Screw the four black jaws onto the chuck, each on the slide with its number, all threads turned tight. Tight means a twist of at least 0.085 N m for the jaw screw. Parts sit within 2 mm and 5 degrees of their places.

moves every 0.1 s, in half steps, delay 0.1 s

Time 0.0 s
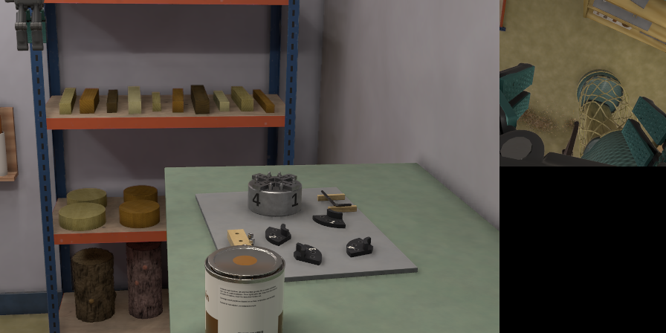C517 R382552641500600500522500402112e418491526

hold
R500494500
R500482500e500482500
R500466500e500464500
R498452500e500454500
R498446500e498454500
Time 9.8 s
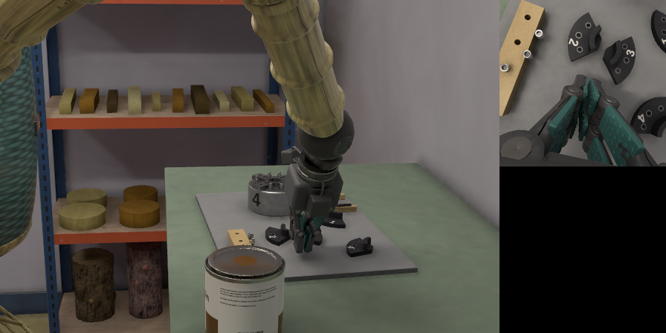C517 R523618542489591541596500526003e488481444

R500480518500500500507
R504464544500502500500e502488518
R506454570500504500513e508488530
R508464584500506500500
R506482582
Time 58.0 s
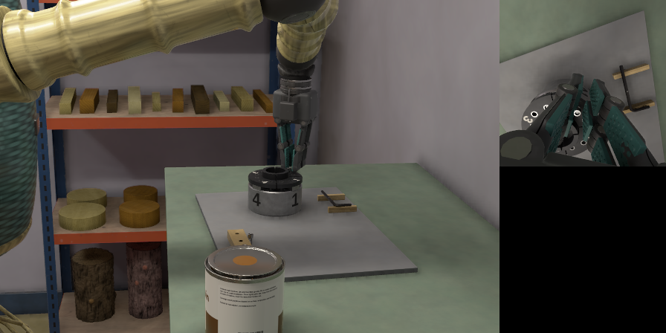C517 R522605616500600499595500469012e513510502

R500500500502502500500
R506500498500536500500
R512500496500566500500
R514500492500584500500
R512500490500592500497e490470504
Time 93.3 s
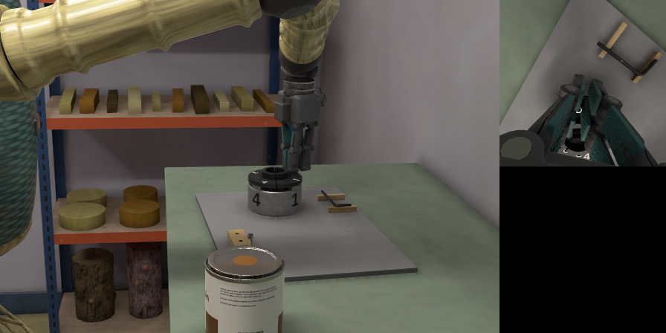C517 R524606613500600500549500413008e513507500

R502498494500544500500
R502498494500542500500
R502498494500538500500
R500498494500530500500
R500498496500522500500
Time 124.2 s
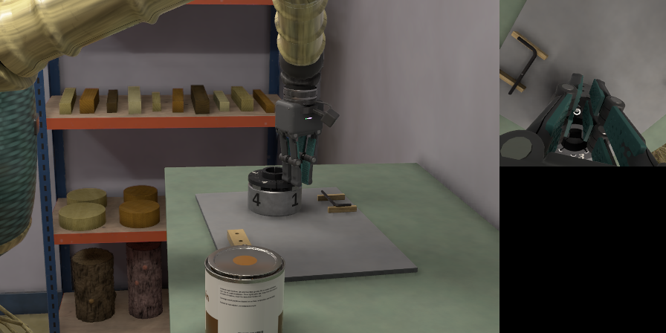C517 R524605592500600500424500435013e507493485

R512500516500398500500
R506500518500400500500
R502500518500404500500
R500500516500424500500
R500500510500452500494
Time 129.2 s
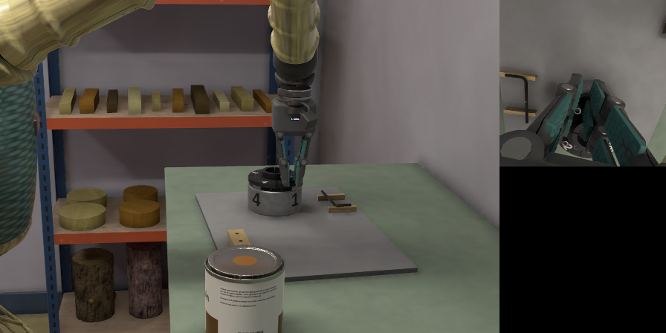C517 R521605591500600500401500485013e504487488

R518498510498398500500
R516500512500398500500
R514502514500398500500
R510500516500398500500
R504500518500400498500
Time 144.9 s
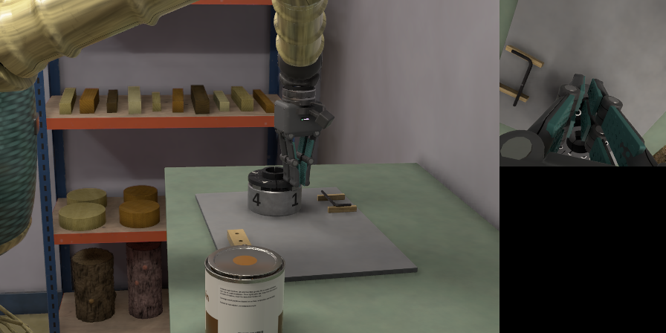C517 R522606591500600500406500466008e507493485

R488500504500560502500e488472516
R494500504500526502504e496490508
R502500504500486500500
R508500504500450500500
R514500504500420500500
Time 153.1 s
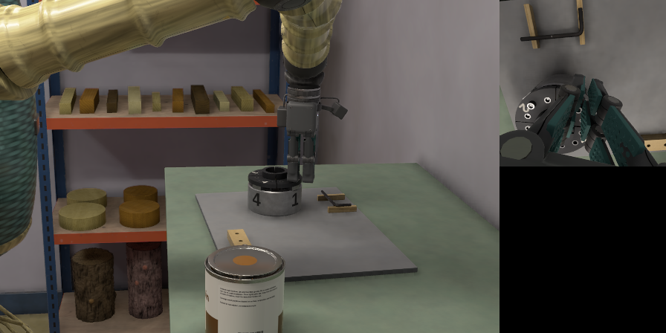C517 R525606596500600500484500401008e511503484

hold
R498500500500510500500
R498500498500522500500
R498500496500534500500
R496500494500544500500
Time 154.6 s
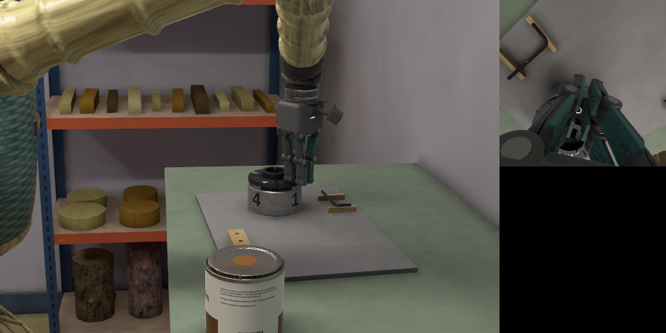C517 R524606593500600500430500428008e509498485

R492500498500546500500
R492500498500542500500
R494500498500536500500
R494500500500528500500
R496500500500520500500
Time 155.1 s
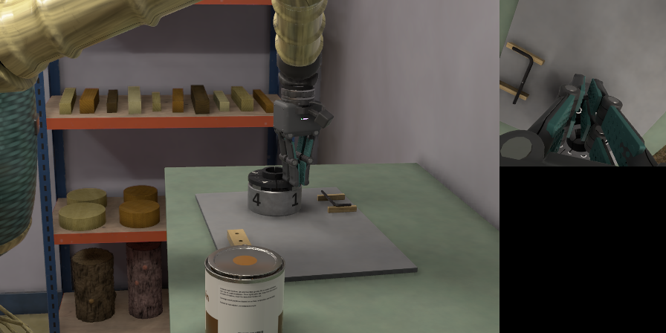C517 R522606592501600500409500459008e507494485

R498500502500512502500
hold
hold
R500500502500500500500
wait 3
R500500500500500500510
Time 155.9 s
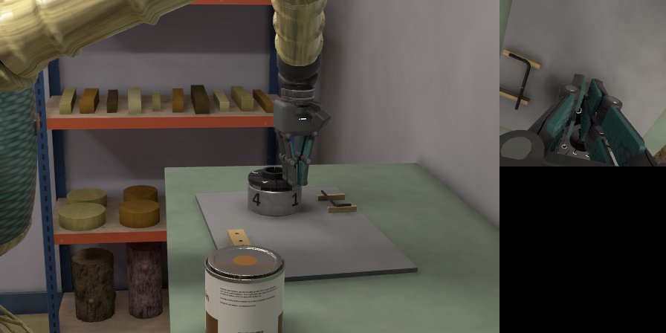C517 R522606592500600499406500465008e507493486

R500500502500500500505
hold
R498492500
R498482496
R492472482
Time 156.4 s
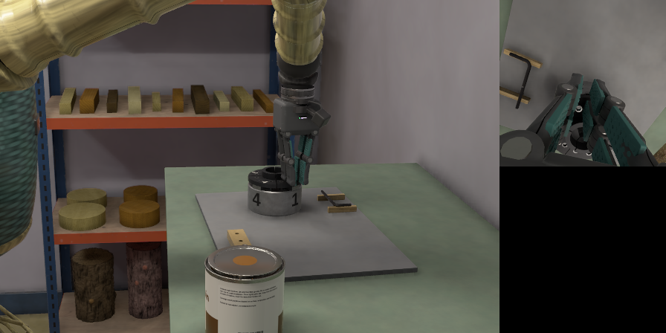C517 R522605592500600499406500465013e507493486

R486466464502498500500
R478472438502496500500
R468488414500494500503
R464498400498494500500
R462500396498494500504
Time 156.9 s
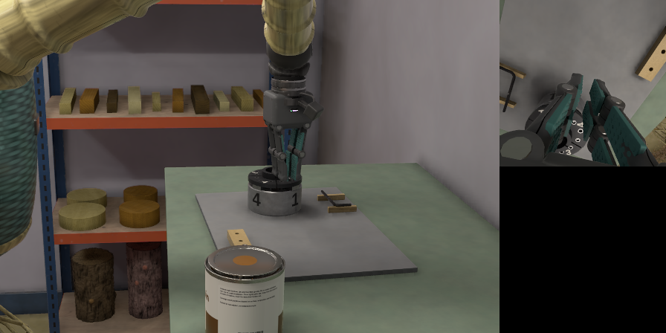C517 R516599576500600500407500462015e502489471

R462500396500492500500
R460504396500492502500
R462516396498494502500
R464532398498494500500
R468548412498494500500
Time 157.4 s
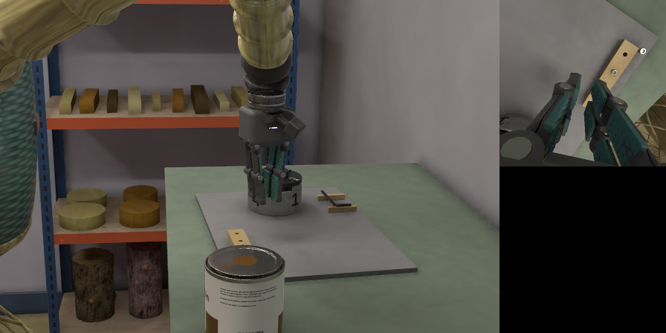C517 R506601548500600501410501457017e493489444

R472556430498496502500
R484546456498498502500
R494528482498498500500
R498512496
hold
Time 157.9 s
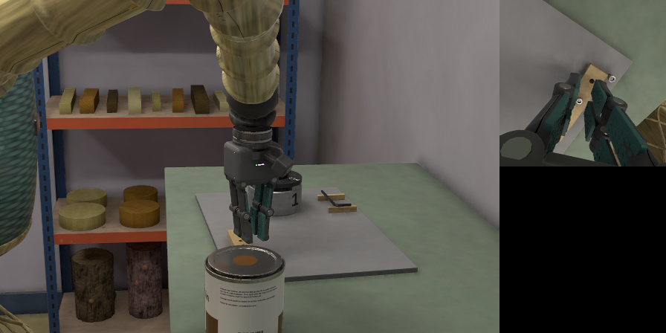C517 R502612535500600500412500453017e488496430

hold
hold
hold
hold
R498502502
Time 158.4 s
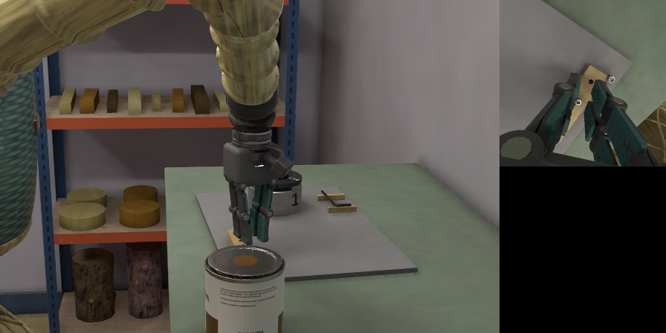C517 R502612535500600500411500454017e488496430

R498506502
R500512502
R500520502
R500524502
R500522502
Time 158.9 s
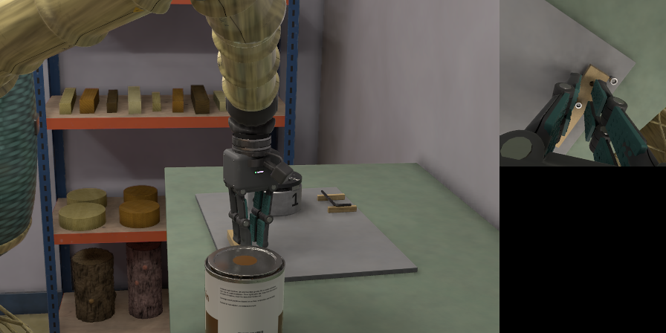C517 R501616535500600500411500454017e490497431

R500516500
R500508500
hold
hold
R498500500500500500490
hold
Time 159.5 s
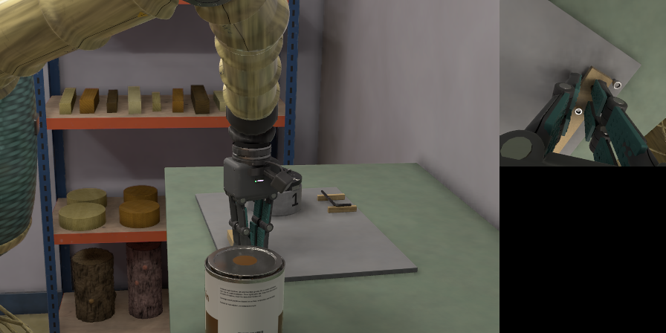C517 R502619535500600500411500453017e491499433

hold
hold
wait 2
R500492502
R500480502
R500456502
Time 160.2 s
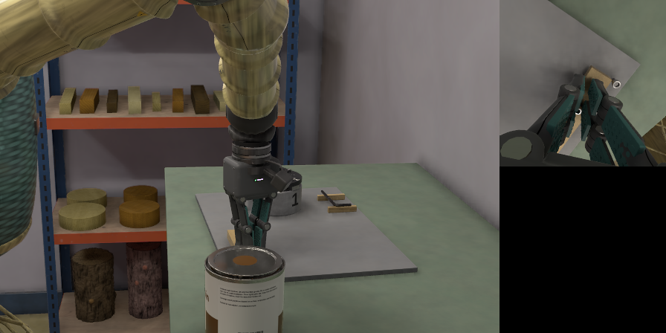C517 R501618535500600500411500453009e491498432

R500432506
R500416524500504500500e482466500
R502418546500508500500
R506442578500512500500
R510466604500516502500
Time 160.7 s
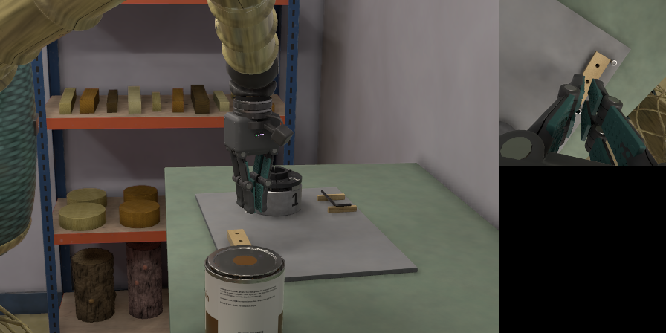C517 R502599542501600500410501457009e487490433

R510488618500518502500
R512498618500518500500
R510500616500520500500
R508500616502520500500
R510506610502518498500
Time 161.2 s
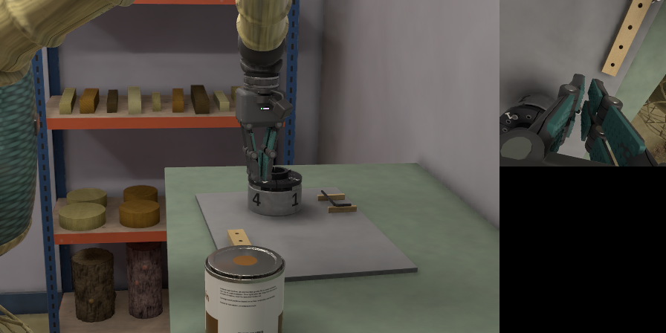C517 R505596572499600499404499473009e497483463

R508512596502514498500
R506510564502510500500
R504506532502506500500
R500502510
R500500502
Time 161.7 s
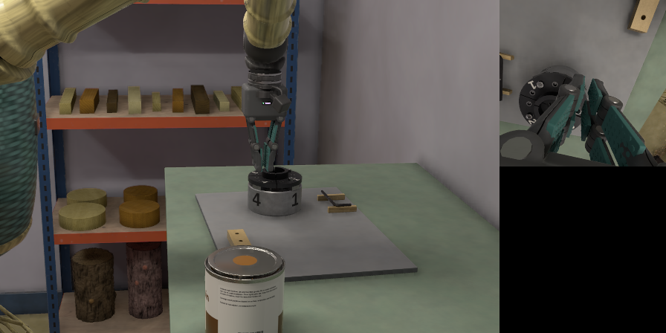C517 R506598590500600499401500483008e502483484

hold
hold
R500502500
R502506500
R502510500
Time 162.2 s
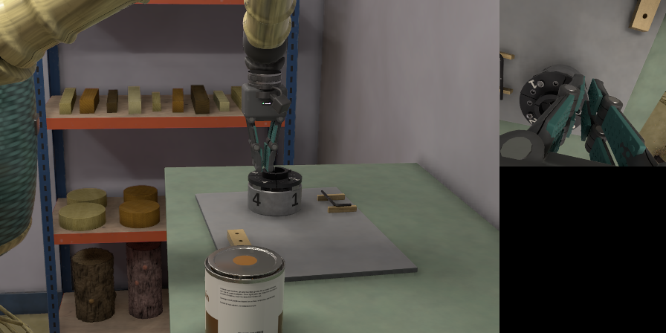C517 R506598591500600500401500483008e502484484

R502512502
R500510502
R500510500
R500510500
R500510500
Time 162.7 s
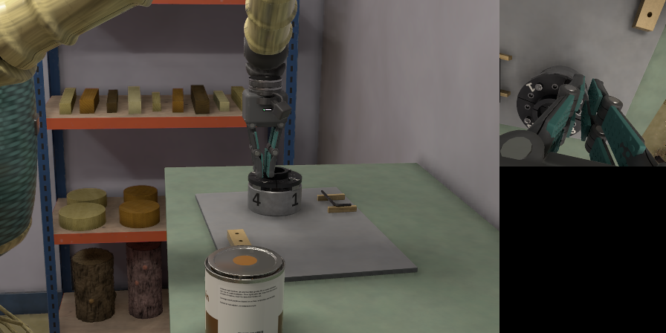C517 R507602591500600500401500483008e503485485

R500510500
R500510500
R500500500
hold
hold
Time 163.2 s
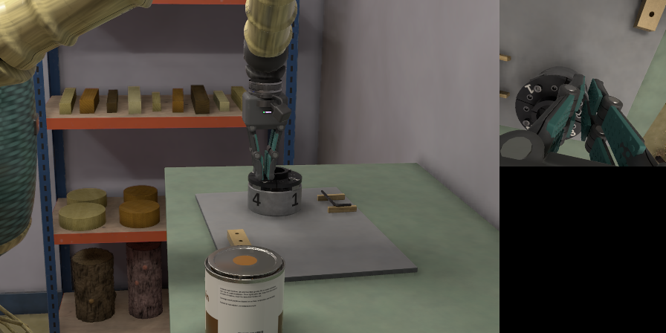C517 R507602591500600500401500483008e503486485

hold
hold
hold
R498498500
R498494500
R498492500
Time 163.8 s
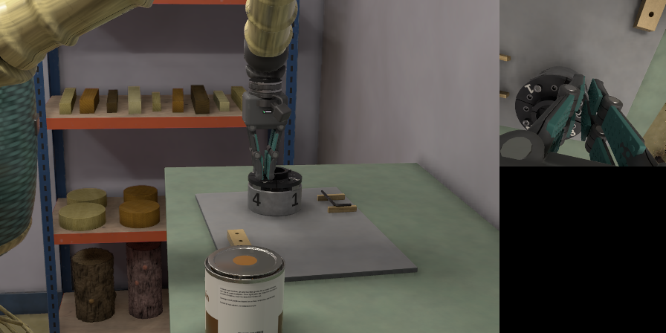C517 R507602591500600500401500483008e503485486

R498492500
hold
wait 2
R500502500
R500506500
R500508500
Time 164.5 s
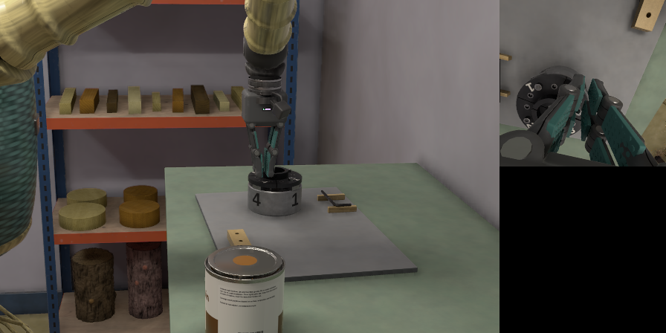C517 R506601591500600500401500483008e503485485

R500510500
R500510500
R500510500
R500508502
R500508502
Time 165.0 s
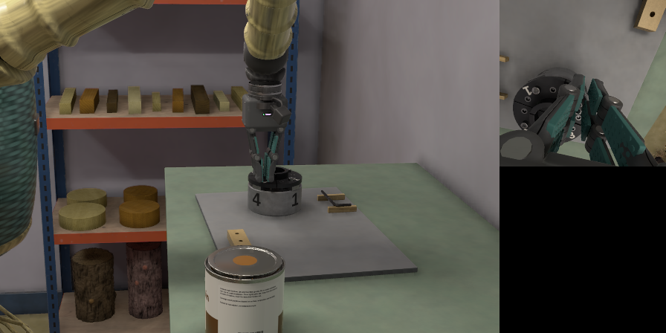C517 R507604590500600500401500483008e504486486

R498508500
hold
R500500500
hold
hold
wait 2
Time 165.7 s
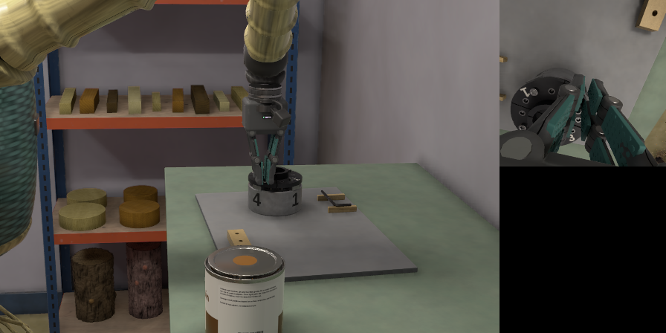C517 R507605590500600500401500483008e504487486

hold
R496500500498520500500
R492500500498544500500
R486500502500570500500
R484500504500590498500
R482500508500600500500
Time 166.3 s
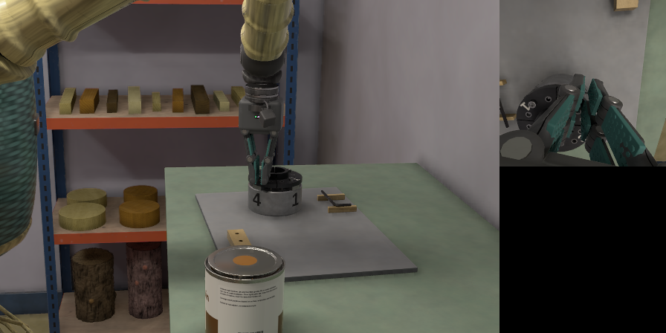C517 R505605590500600500402500522008e502483489

R484500512500604500500
R486500514500606500500
R488500516500606500500e464448558
R492500518500600500500
R496500518500590500500
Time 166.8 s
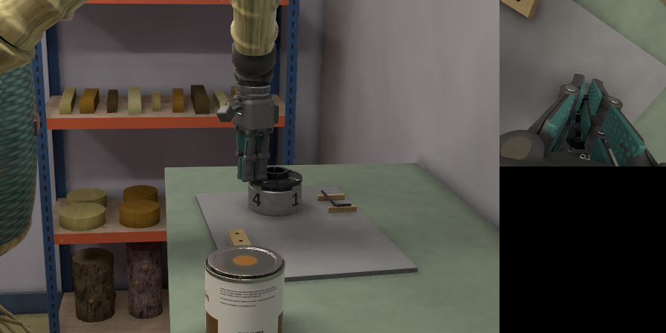C517 R501605594500600499463501593008e494470501

R498500514502568498500
R500500508502542498504
R500500502500504500500
R500500494500468500500
R502502486500430500500
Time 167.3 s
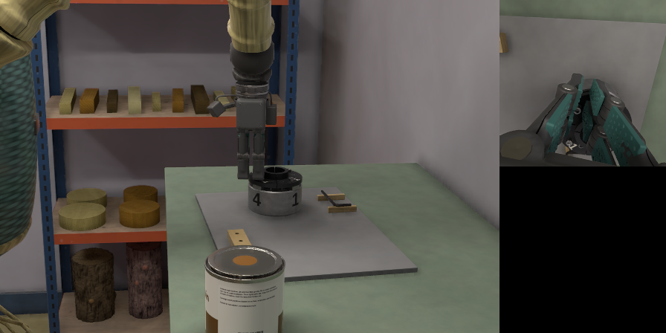C517 R501605596500600499499501600012e489464509

R504502482500404500500
R508500482500394502500
R510500484498392502500e534548446
R514502486498392500500
R514502490500394500500
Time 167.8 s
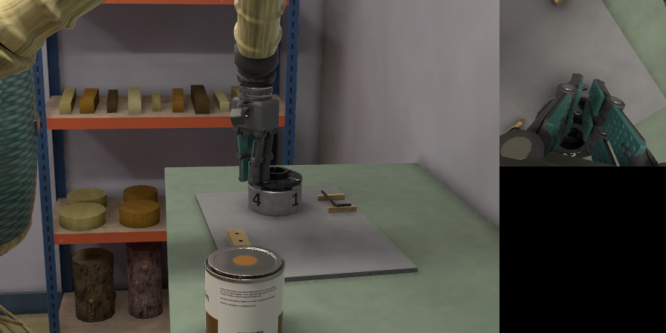C517 R503605591500600499421501561012e498475495

R516502494500400500500
R518502496500406500500
R514502500500426500500
R508500502500454500495
R500500502500492500500
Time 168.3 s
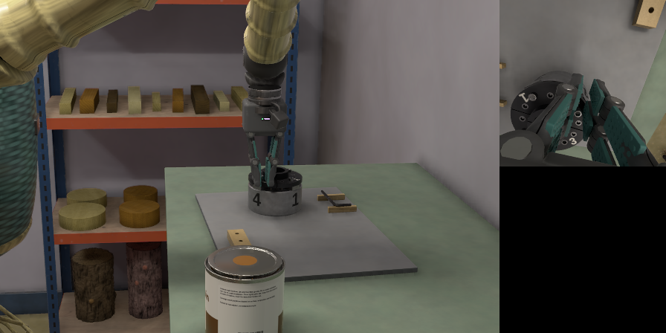C517 R507606590500600500401500484012e504487486

R494498500500530500500
R486498500500564500500
R482498504500590500497
R480498506500600500500
R482498510500602500500e472450542
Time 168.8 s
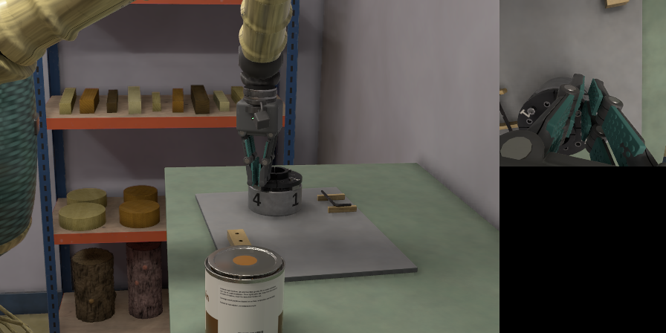C517 R504606590500600499405500532009e502483489

R484498514500604500500
R486498518500606500500
R490498518502604500500
R494498520502600498500
R496498518500588498500
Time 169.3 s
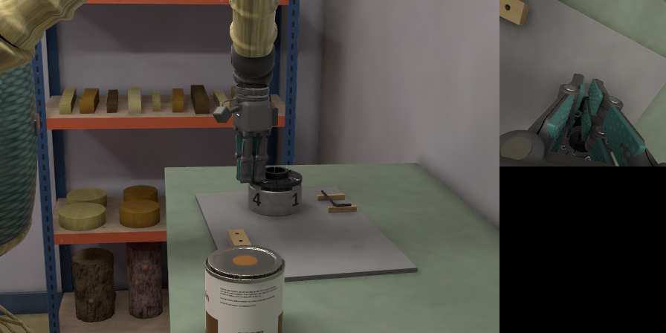C517 R500606594500600499473501596009e494470502

R500498514500562498500
R500498506502528500504
R500498498502488500500
R500498492500450500500e514514476
R502500484500416500500
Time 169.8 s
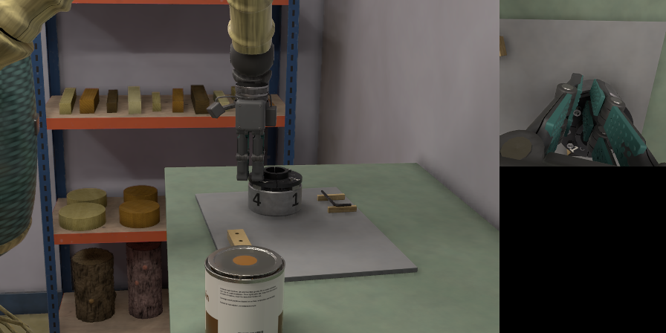C517 R500605596500600499500501600013e490465509

R504500482500396500500
R510502480500392500500
R514500482500394500500
R516500488498396500500
R516500492498396500500
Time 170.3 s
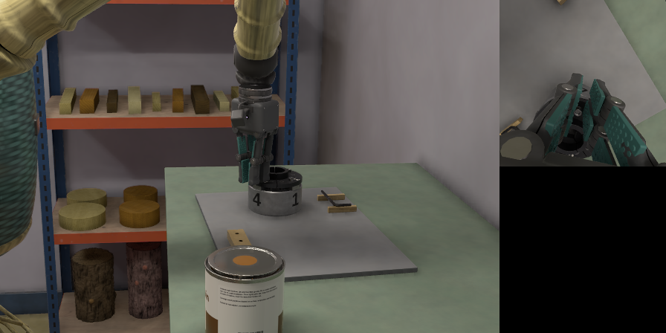C517 R503605591500600500419500559013e499476494

R516500494500400500500
R516500496500408500500
R514500500500430500500
R508500502498458500494
R498500502498498500500
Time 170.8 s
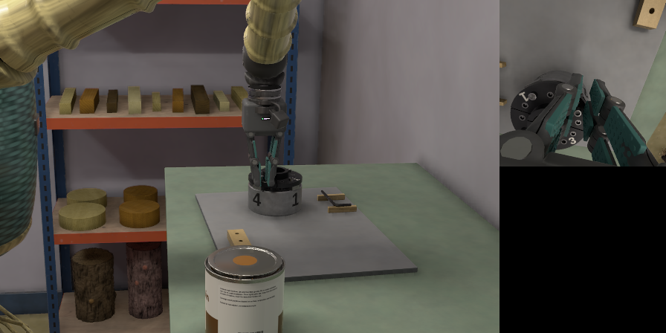C517 R507605590500600500401500484013e504488486

R492500502500536500500
R486500502502570500500e484466520
R482500504502594500500
R480500508500602500497
R482500512500602500500
